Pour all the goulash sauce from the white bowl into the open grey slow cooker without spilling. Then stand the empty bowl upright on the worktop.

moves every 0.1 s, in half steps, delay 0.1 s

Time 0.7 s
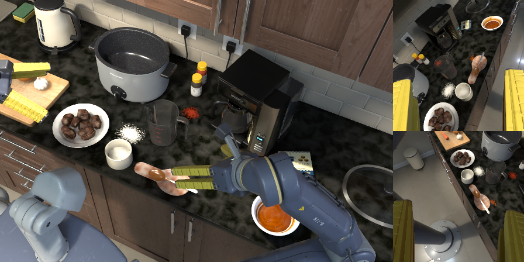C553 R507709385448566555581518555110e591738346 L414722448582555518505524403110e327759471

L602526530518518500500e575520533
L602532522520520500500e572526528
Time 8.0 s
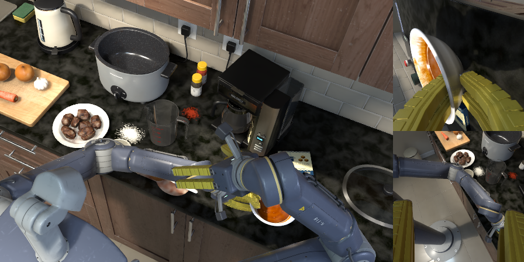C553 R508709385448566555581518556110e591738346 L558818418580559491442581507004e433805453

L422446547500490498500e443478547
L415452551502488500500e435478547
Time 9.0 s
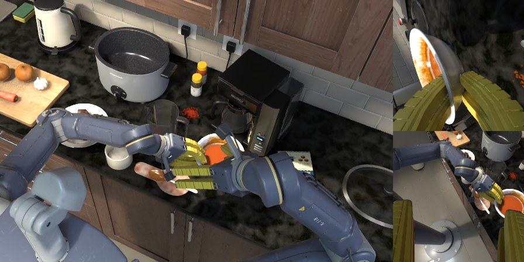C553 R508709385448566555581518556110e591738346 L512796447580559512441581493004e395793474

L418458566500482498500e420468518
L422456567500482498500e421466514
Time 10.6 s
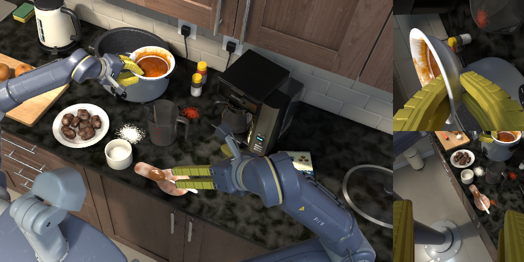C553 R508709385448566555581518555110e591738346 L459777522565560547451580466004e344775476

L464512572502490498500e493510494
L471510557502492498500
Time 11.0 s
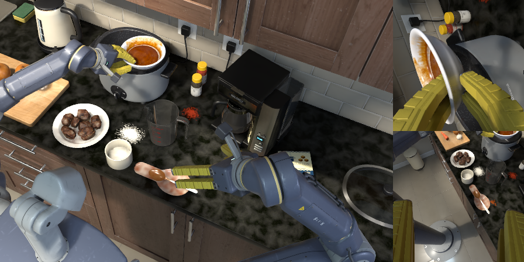C553 R507709385448566555581518555110e591738346 L452780537562559551453580463004e341776475

hold
L500498502
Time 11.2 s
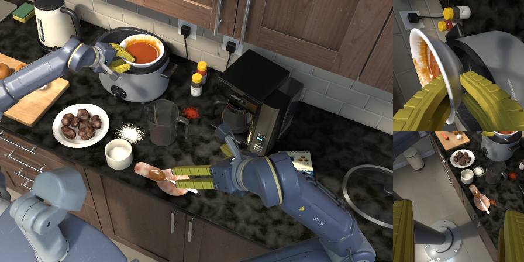C553 R508709385448566555581518555110e591738346 L451780539562559551454580463004e341776474

L500496500502498498500
hold
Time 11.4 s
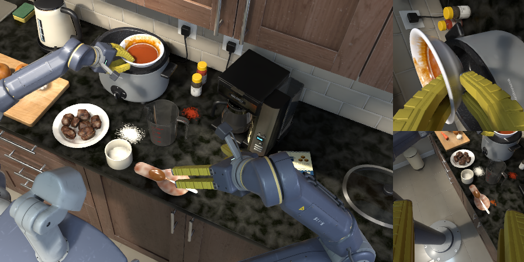C553 R508709385448566555581518555110e591738346 L451780539562559552454581463004e341776474

L500498498
hold
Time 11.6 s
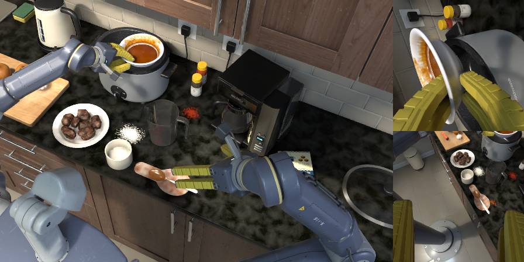C553 R508709385448566555581518555110e591738346 L451780539562559552454581463004e341776474

hold
L500496498498500498500
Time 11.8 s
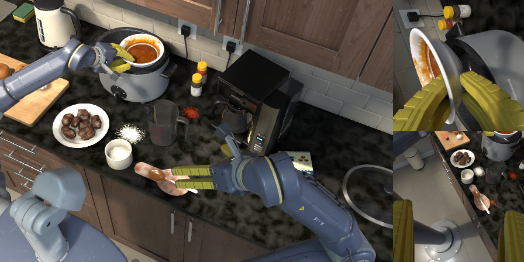C553 R508709385448566555581518555110e591738346 L451780539562559552454581463004e341776474

L501494496493500494500
L501490496488500489500
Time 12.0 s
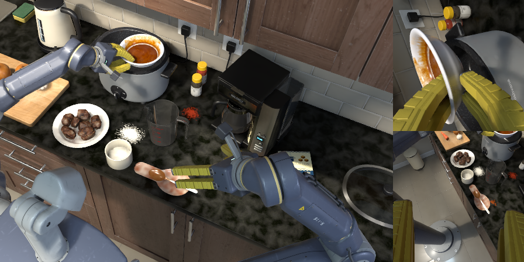C553 R508709385448566555581518555110e591738346 L451780538562560550455580461004e341776475

L501490496485498486500
L501490496481498486500
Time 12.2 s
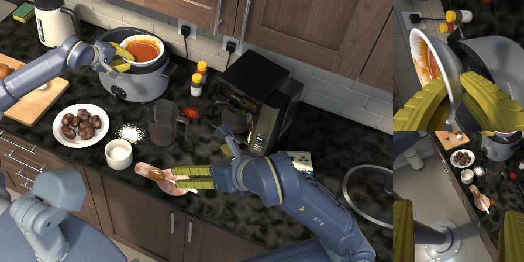C553 R508709385448566555581518555110e591738346 L451779538564560548458580457004e341776474

L503490497481498486500
L500490500482500488500
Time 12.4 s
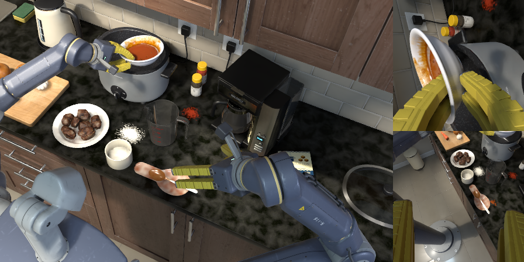C553 R508709385448566555581518555110e591738346 L451778538567560543462578450004e342777475

L500494500484500488500
L500492500486500489500
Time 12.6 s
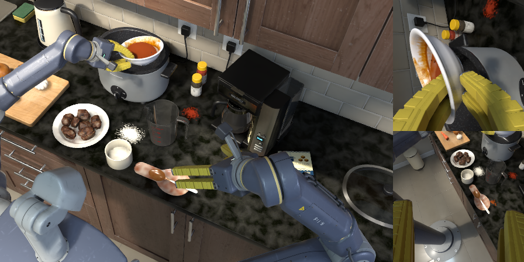C553 R508709385448566555581518555110e591738346 L451778538569561539465576445004e342777475

L502494500486500491500
L502494502488500491500
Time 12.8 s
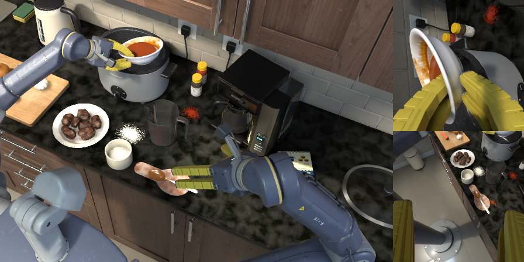C553 R508709385448566555581518555110e591738346 L452777538571560535467574441004e343777475

L500494502488500489500
L500494502488498489500
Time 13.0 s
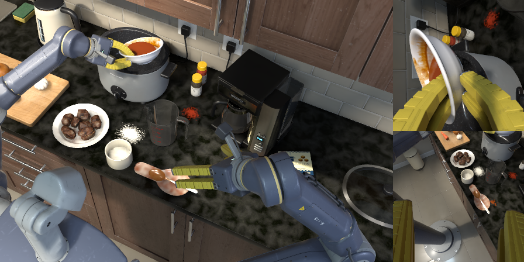C553 R508709385448566555581518555110e591738346 L452777538573560532469571437004e343777475

L499494504488498491500
L501496504488500491500
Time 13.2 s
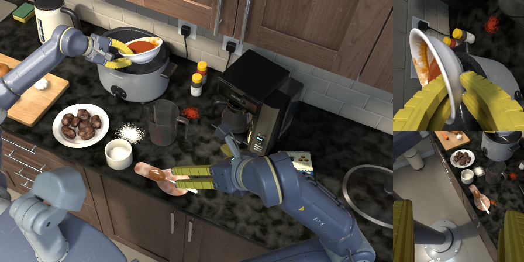C553 R507709385448566555581518555110e591738346 L452777538575559530472569433004e344778475

L499496504488500491500
L499496504488500491500
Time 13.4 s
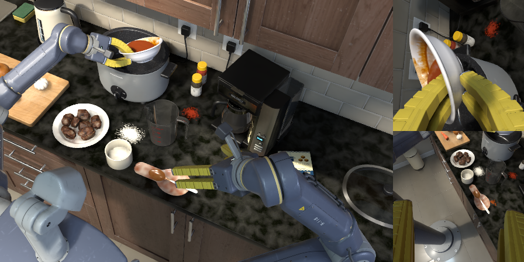C553 R508709385448566555581518555110e591738346 L452776539577558526474566429004e345778475

L499494504488500491500
L499494504488500489500
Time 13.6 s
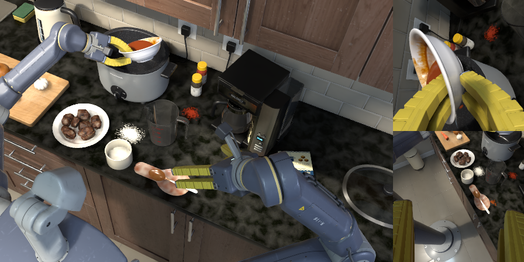C553 R508709385448566555581518555110e591738346 L452776539579557522476562425004e346779475

L499496506488500489500
L499496506488500491500
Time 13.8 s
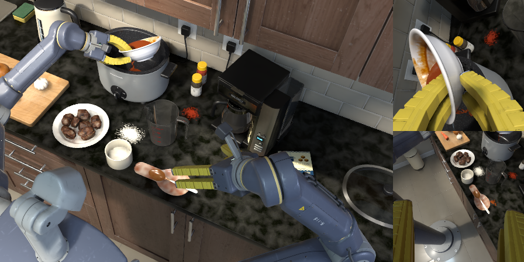C553 R508709385448566555581518555110e591738346 L452776540581556520478560423004e346779475

L499496506486500491500
L499494506486500491500
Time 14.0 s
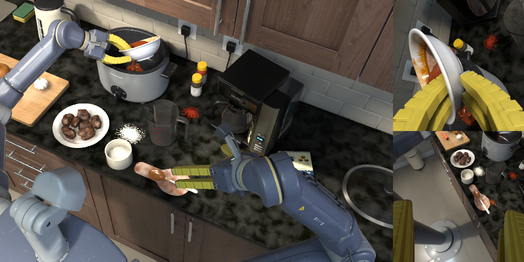C553 R508709385448566555581518555110e591738346 L452775540582554517480556420004e347780475

L499494506488500491500
L501494506488500491500
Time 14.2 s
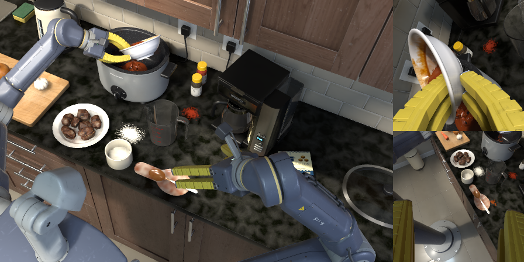C553 R507709385448566555581518555110e591738346 L452775541584553514481552417004e348780476

L501496506486500489500
L500494508484500488500
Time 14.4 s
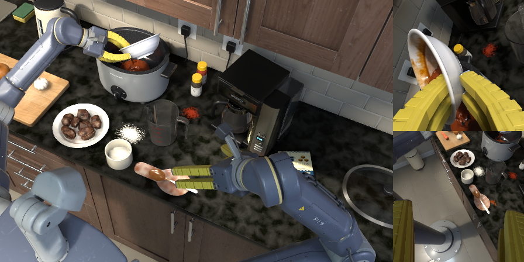C553 R508709385448566555581518555110e591738346 L452775542585551511483548414004e349780476

L498494508482498490500
L498492508482498490500
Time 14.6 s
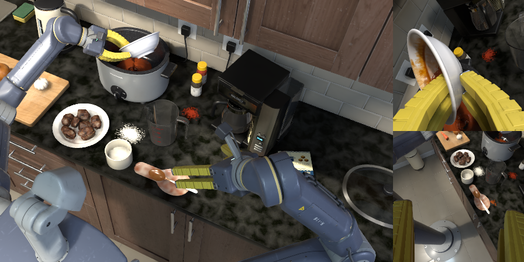C553 R508709385448566555581518555110e591738346 L452774543588547507485541410004e351781476

L498494510482500488500
L498492510481500486500
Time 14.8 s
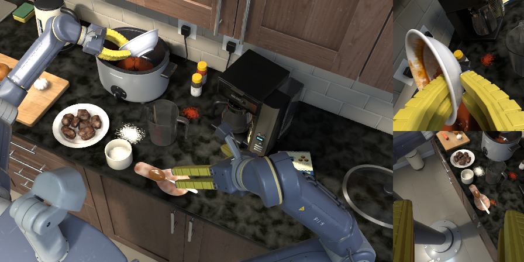C553 R508709385448566555581518555110e591738346 L451774543589545505487537408004e351781476

L500490510481500486500
L497490512478500487500
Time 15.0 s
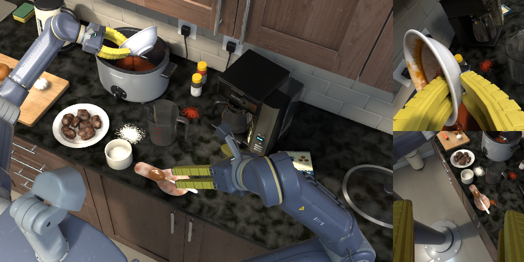C553 R507709385448566555581518555110e591738346 L451773545592540501488528405003e354781477

L497490512477500485500e526506504
L497488512475500484500
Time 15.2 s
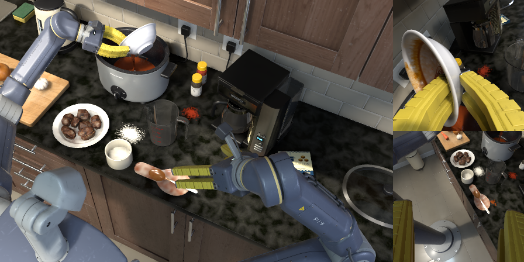C553 R508709385448566555581518555110e591738346 L451771546594535497489520403003e356781477

L497488512475500484500
L497486512475500484500
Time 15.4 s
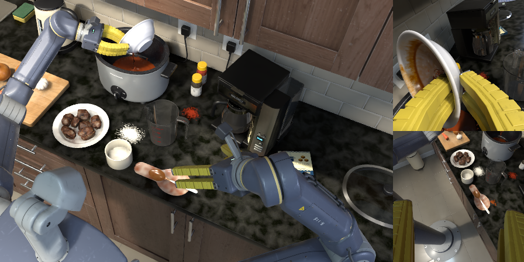C553 R508709385448566555581518555110e591738346 L451771547595531494490513401003e358782478

L497486512473500482500
L495484513473500482500
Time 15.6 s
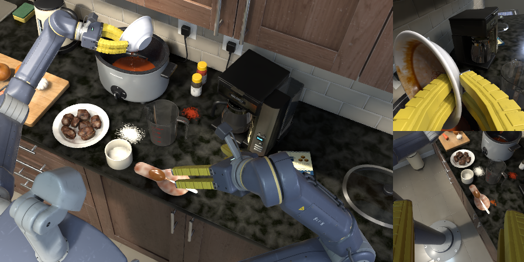C553 R508709385448566555581518555110e591738346 L450769548597524491490503401003e360782478

L495484513473500484500
L495482513473498484500
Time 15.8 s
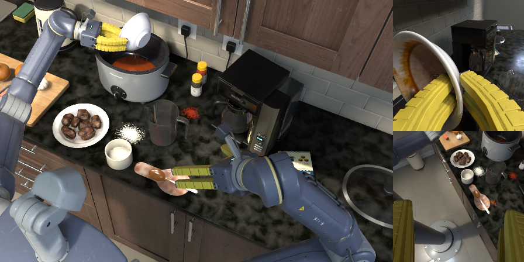C553 R507709385448566555581518555110e591738346 L450768550598517489490493401003e362782478

L494482511471500481500
L489484512469500481500
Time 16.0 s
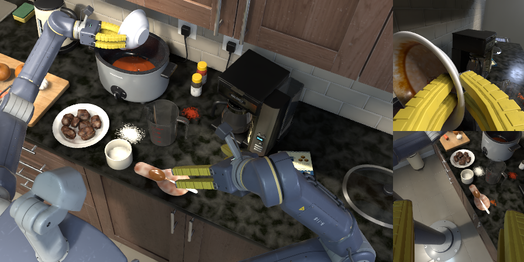C553 R508709385448566555581518555110e591738346 L449766551599510488490483402003e364781479

L491484512471500481500
L490484510475500484500
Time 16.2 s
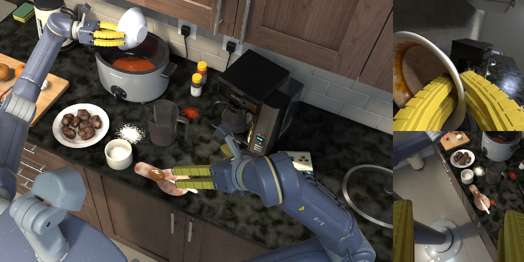C553 R508709385448566555581518555110e591738346 L448764553599500487488470405003e367782479

L490488508477500485500
L492492507484500488500
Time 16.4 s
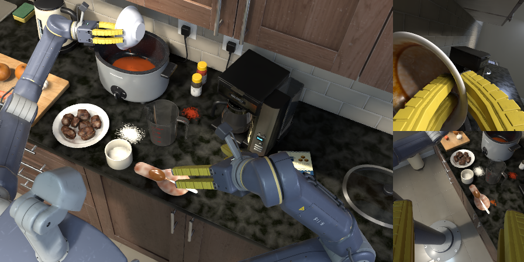C553 R508709385448566555581518555110e591738346 L447763554599495487486464408003e367782479

L497496505491500494500
L500494502497500497500
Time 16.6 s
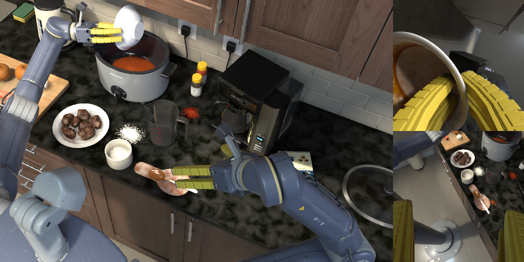C553 R508709385448566555581518555110e591738346 L446762554599491488485460410003e368783479

hold
hold
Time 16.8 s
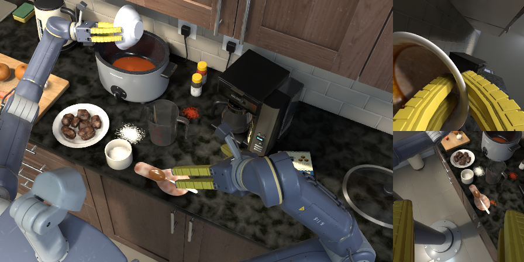C553 R508709385448566555581518555110e591738346 L446762555599490488485458410003e368783479

hold
hold
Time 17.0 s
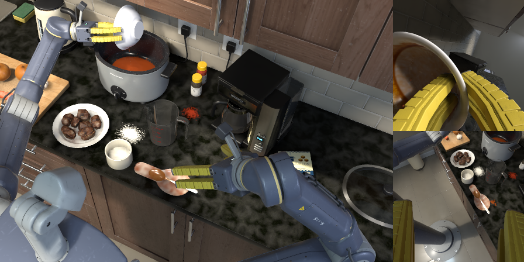C553 R508709385448566555581518555110e591738346 L446762555599490488485458410003e368783479

hold
hold
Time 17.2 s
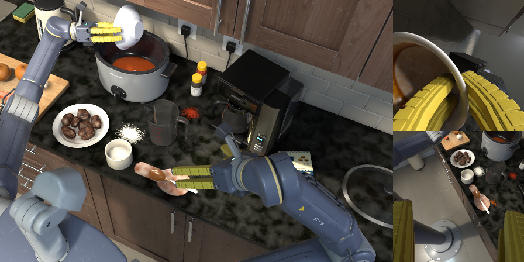C553 R508709385448566555581518555110e591738346 L446762555599490488485458410003e368783479

hold
hold
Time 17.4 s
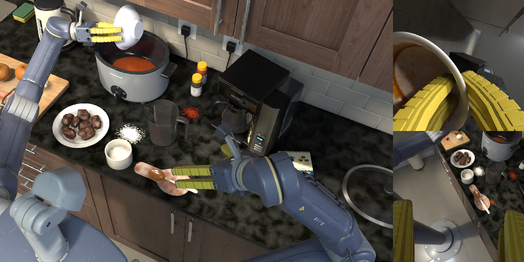C553 R508709385448566555581518555110e591738346 L446762555599490488485459410003e368783479

hold
hold
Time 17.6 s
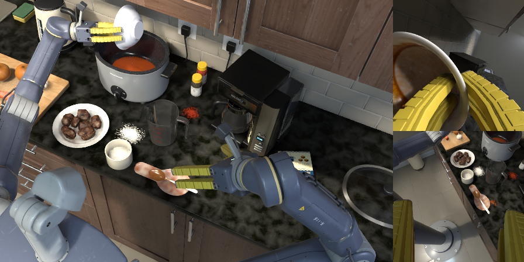C553 R508709385448566555581518555110e591738346 L446762555599490488485459410003e368783479

hold
hold
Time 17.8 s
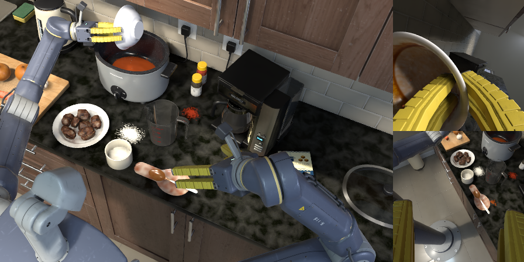C553 R508709385448566555581518555110e591738346 L446762555599490488485459410003e368783479

hold
hold
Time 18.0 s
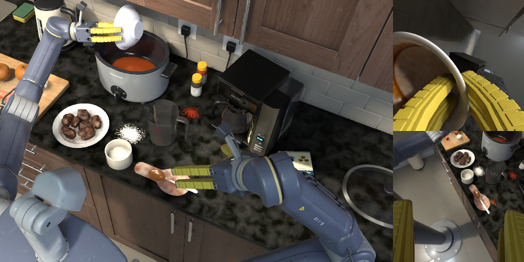C553 R508709385448566555581518555110e591738346 L446762555599490488485459410003e368783479

hold
hold
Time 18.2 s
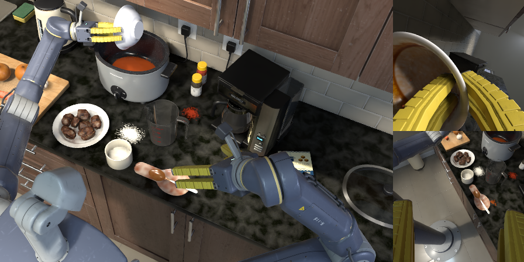C553 R508709385448566555581518555110e591738346 L446762555599490488485459410003e368783479

hold
hold
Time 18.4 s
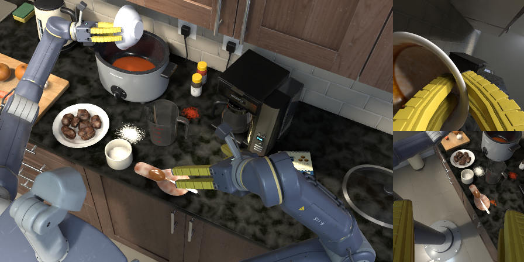C553 R508709385448566555581518555110e591738346 L446762555599490488485459410003e368783479

hold
hold
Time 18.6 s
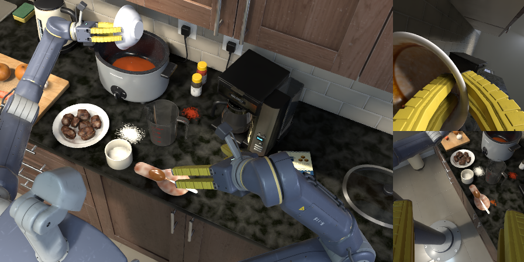C553 R508709385448566555581518555110e591738346 L446762555599490488485459410003e368783479

hold
hold
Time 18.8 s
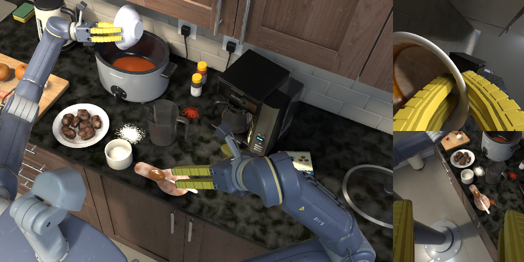C553 R508709385448566555581518555110e591738346 L446762555599490488485459410003e368783479

hold
hold
